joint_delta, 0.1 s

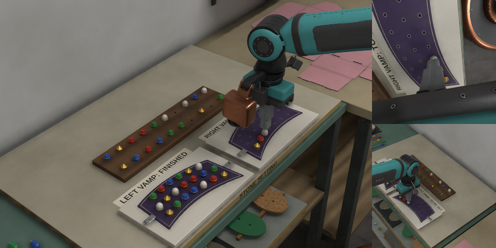R joints -29 -15 124 0 71 -80, 433 209 868, 0 0 -100, -94 -33 0, 0. Camera -405 901 1648, 70 -40 -59, -51 -86 -3

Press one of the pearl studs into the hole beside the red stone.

R500500501500499500500
